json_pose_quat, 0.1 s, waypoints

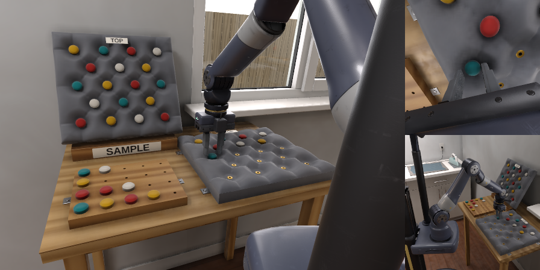R 497 221 34, 0 1 -100, 36 -93 -1, 34. Base. Camera -195 273 359, 93 -2 -37, -1 -100 5
{"arm": {"position": [0.497, 0.221, 0.034], "rotation": [0.005, -0.983, -0.186, -0.003], "gripper": 0.034}, "base": [0.000, 0.000, 0.000]}

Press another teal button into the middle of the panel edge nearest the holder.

{"arm": {"position": [0.497, 0.221, 0.036], "rotation": [0.005, -0.983, -0.184, 0.000], "gripper": 0.000}}
